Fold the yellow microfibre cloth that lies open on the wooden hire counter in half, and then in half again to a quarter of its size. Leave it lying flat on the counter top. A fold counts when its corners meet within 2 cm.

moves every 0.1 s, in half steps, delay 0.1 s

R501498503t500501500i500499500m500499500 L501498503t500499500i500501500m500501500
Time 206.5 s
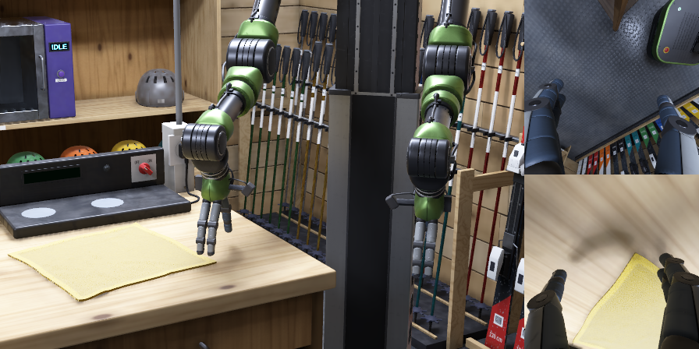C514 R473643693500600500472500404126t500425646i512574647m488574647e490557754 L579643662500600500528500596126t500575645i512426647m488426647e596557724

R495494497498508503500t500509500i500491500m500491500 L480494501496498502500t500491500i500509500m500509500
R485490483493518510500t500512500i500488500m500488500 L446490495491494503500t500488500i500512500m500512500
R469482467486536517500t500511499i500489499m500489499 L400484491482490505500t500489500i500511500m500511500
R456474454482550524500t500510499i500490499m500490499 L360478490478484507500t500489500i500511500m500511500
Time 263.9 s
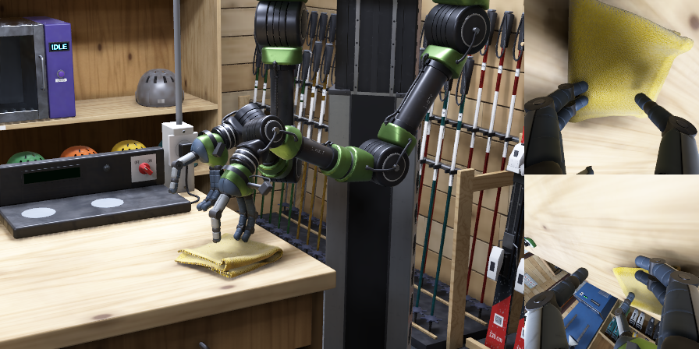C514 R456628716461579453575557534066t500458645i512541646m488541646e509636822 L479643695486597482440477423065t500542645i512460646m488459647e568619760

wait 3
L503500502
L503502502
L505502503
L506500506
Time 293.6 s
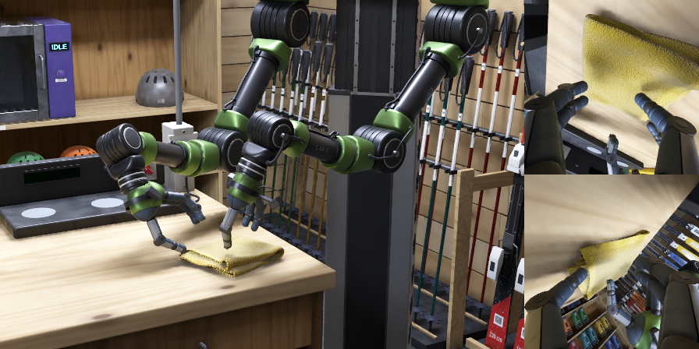C514 R458641693575565513534446577067t500457645i512541646m488541646e472613768 L483640690488593536446524420066t500542646i512459647m488459647e562605740

L488504489
R506500499 L498500499499500502500
hold
L502498501
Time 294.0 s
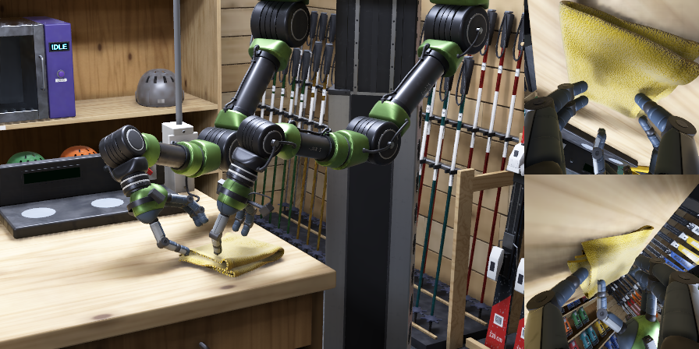C514 R459641691575565513534446577066t500458646i512541646m488541646e472612767 L479641687488592537446525420066t500542646i512459647m488459647e560600738

hold
R501502503 L501500503
R497510501 L496502502
R496516502 L495506504
R497520501 L496510502
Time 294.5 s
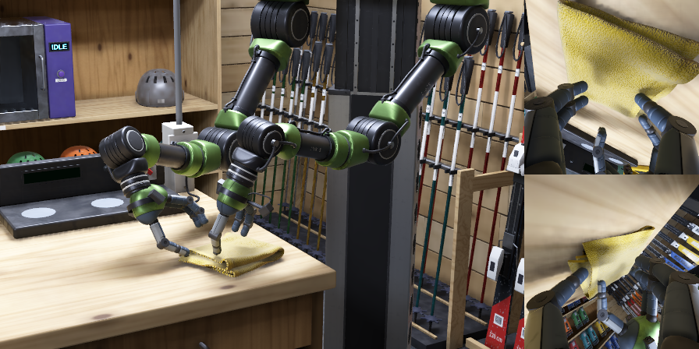C514 R459642691575565513534446577066t500458646i512541646m488541646e472612767 L479642687487592537446525420066t500542646i512459647m488459647e559600738

R499518502 L498512503
L501514503
L503512502
R503502502 L506510499
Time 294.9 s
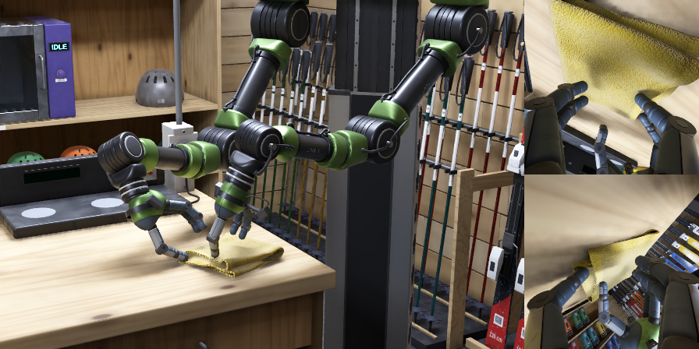C514 R458645691575565513534446577064t500459645i512541646m488541646e472612767 L478643687487592537446525420066t500542646i512459647m488459647e559600738

Rt500498500 L508504496
Rt500497500 L509502489
L511500488
L512500486
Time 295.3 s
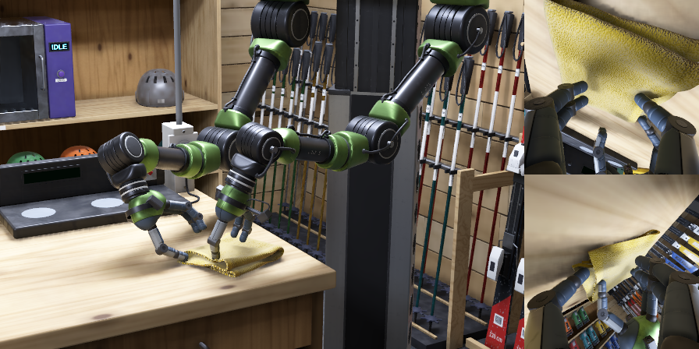C514 R458645691575565512534446577064t500460645i512541646m488541646e472612767 L479645686487592537446524420065t500542646i512459647m488459647e559600738

Rt500496500 L512500486
L513500484
L513500484t500502500
Rt500496500 L514500486
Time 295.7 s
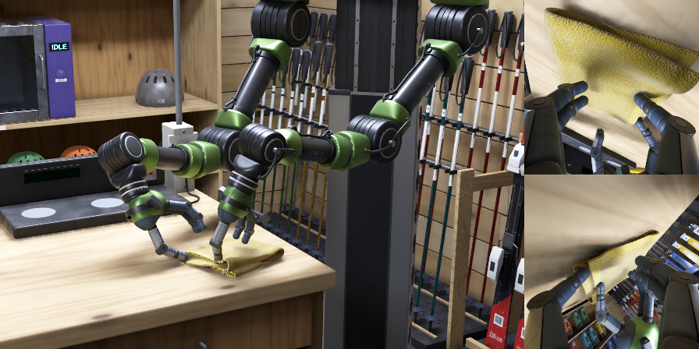C514 R458645691575565512534446577064t500459645i512541646m488541646e472612767 L480645684487592537446524420065t500541646i512459647m488459647e560599736

L513498487t500502499
Rt500495500 L512498489t500502499
L508498491
L506500494t500502500
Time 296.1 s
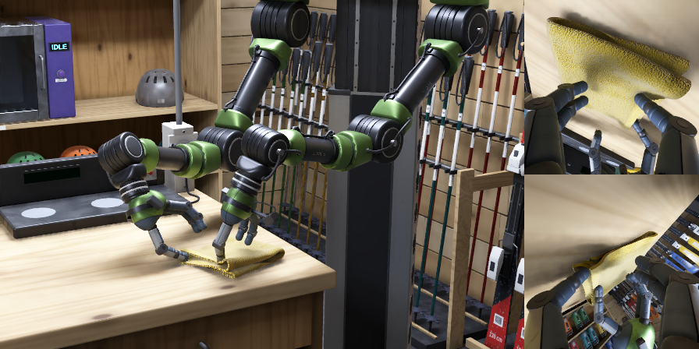C514 R458645691575565512534446577065t500459645i512541646m488541646e472612767 L482645682487592537446524420065t500541645i512459647m488459647e560599735

Rt500495501
Lt500502501
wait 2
Rt500494500
hold
Lt500502500
R502494501
R500488500
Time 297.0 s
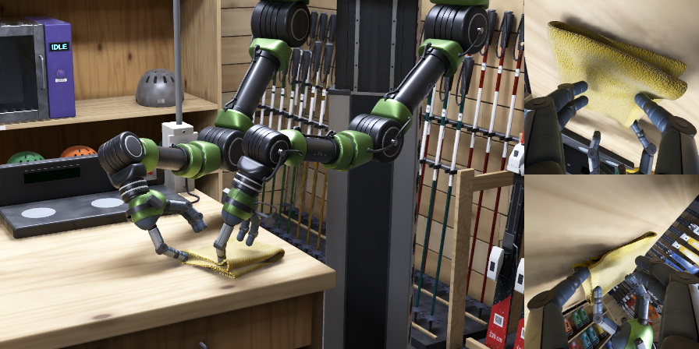C514 R458644691575565512534446577065t500458646i512541646m488541646e472612767 L482645681487592537446524420066t500542646i512459647m488459647e561598735

R498480496
R499476494
R501478496t500500499
Rt500504500
